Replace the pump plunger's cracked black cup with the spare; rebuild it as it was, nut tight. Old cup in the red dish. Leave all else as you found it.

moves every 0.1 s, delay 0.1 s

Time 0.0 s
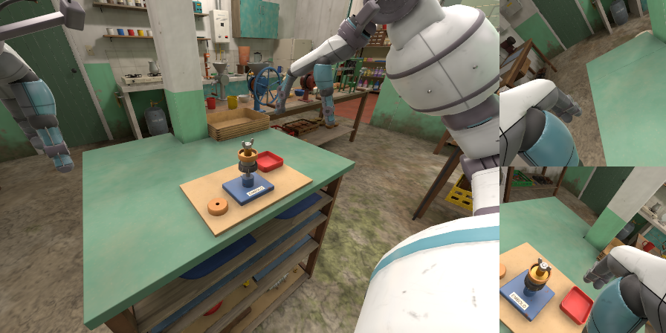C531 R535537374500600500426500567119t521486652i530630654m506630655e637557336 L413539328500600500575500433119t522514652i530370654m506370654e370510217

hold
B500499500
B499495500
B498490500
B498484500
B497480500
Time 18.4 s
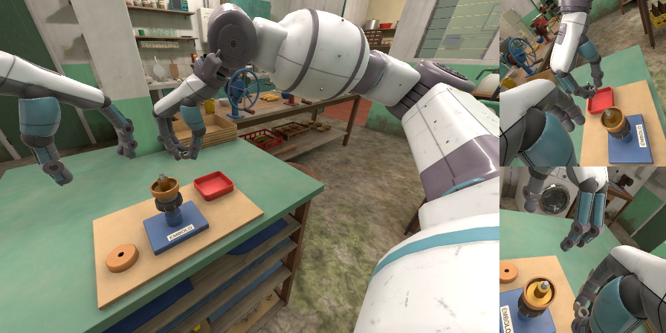C531 R466555356500600499402500522010t521542652i530575654m505570653e602526362 L438543328500600500452500412082t521493654i530391655m506391654e366530218

R522525542t502519494i500485495m501494498 L542507516
R522525543i499486495 L534510514
R521525543t502520493i499486495 L523512510
R521525542 L514514506
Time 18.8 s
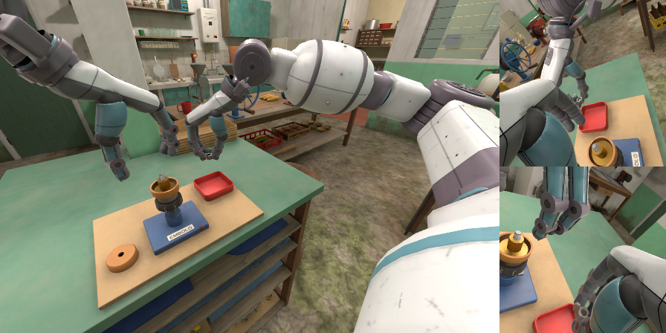C531 R475566374500600499402500522010t521542652i530574654m506570654e611534358 L453547334500600500452500412082t521493654i530391655m506391654e370529229

R521524542 L506509502
R522525542 L502503500
R522525543501499500500
R522525543
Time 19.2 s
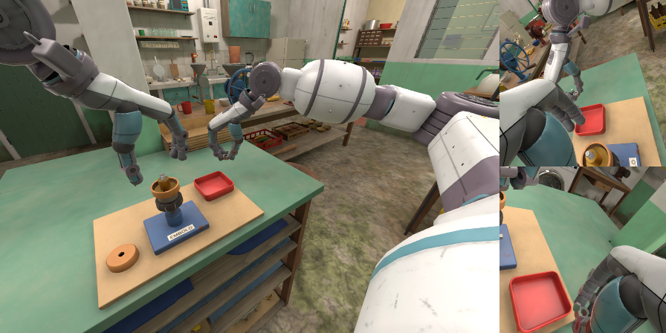C531 R485577392500600500402500521010t520542652i530574654m506570654e617539355 L454550334500600500452500412082t521493654i530391655m506391654e371531230

R521523541
R519522538t503520494m500493497
R515517529
R510511520
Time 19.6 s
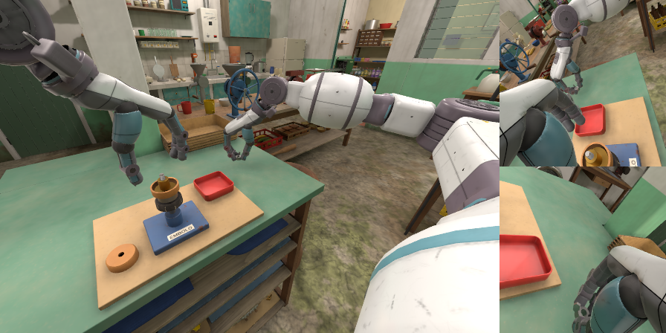C531 R493586408499600500402500521009t520542652i530574654m505569654e618540353 L454550334500600500452500412082t521493654i530391655m506391654e371531230

R505505509
Rt503514496i499489497m501496498
Rt503513496i499490497
hold
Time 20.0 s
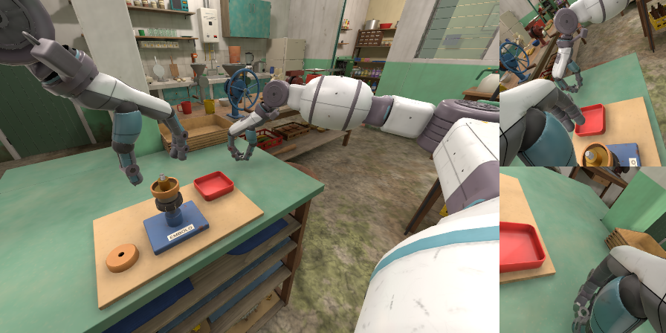C531 R495587410500600500402500521010t521542653i530574654m506569654e619541353 L454550334500600500452500412082t521493654i530391655m506391654e371531230

L500502500t501500500i500501500m500502500
L500511500t501496500i500504500m500505500
L499521500e498508497
L498527500i500504500m500505500
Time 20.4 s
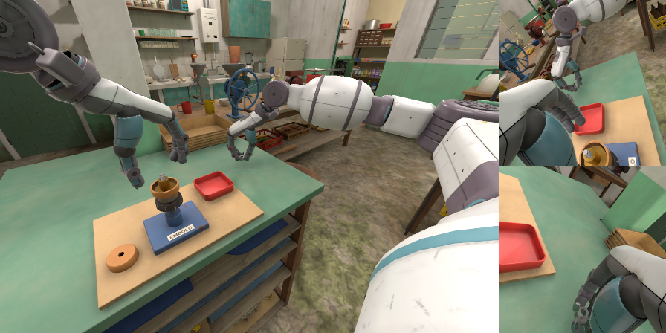C531 R495587410500600500402500521010t521542653i530575654m506569654e618541353 L454554334500600500452500412076t522491654i530394655m506395654e370533229

L498526500t500497500i500504500m500505500
L500521500t500497500i500505500m500505500
L500512500t500497500i500505500m500505500
L500506500t500496500i500505500m500505500
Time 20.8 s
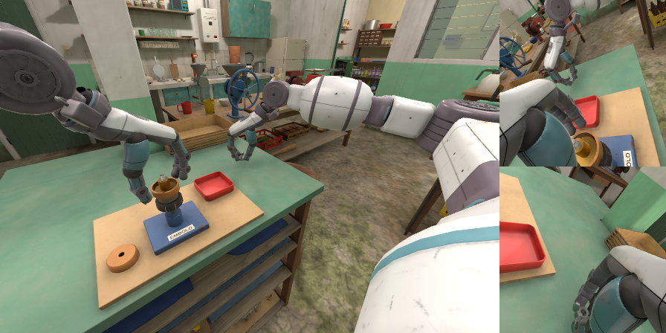C531 R495587410500600500402500521010t521542653i530575654m506569654e619541353 L454563334500600500452500412067t522487654i530399655m506401654e370538228

Lt500496500i500505500m500505500
Lt500496500i500505500m500505500
Lt500496500i500505500m499500500
Lt500496500i500505500m500499500
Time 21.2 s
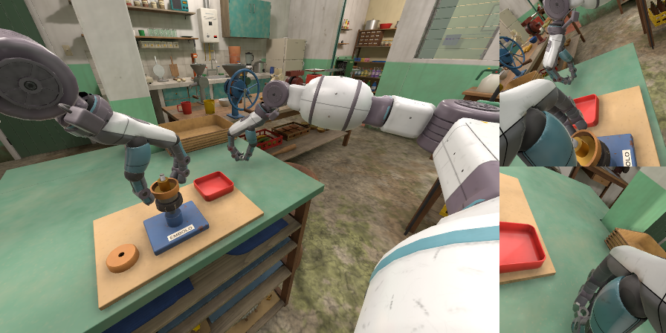C531 R495587410500600500402500521010t521542653i530575654m506569654e619541353 L454563334500600500452500412057t522483654i530405655m506405655e369538228

Lt500496500i500505500
Lt500495500i500501500
Lt500495500
Ri500489496m500497499 Lt500499500i500502500m500501500
L500498500t500495499i500506499m500502499
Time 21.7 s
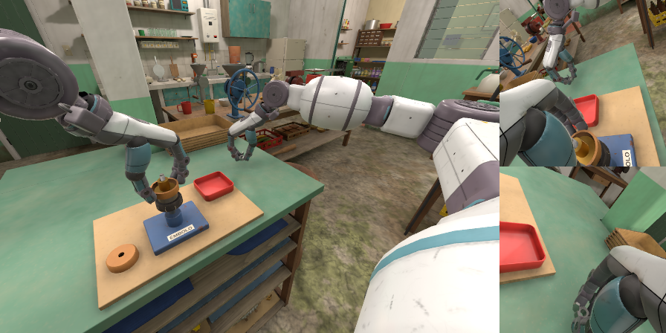C531 R495587410500600500402500521010t521542653i530575654m506569654e618541353 L454563334500600500452500412053t522479654i530406655m506404655e369538228

L500491500t500491498i500510498m500504499
L500481500t501487498i500511498m500504499
L500471500
L498465500i500511498m500504499e503478502
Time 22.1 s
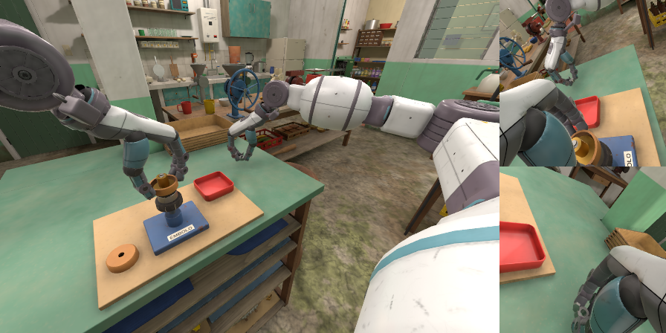C531 R495587410500600500402500521010t521542653i530574654m506570654e619541353 L454558334500600500452500412050t521478653i530408655m506406654e370535229

L486466499
L471472499
R499500500 L456484499t501487498
L448496500
